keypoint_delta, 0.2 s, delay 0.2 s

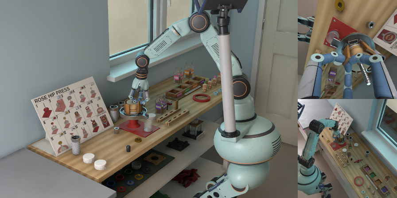R -44 885 2035, -7 100 6, -78 -9 62, 6, tips 0 -14 132, 8 6 130, -6 6 131. Base. Camera 1041, 0 39 92, 100 -1 0

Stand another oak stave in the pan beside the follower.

R500505504497500501505501493t500505497i497496497m502495497
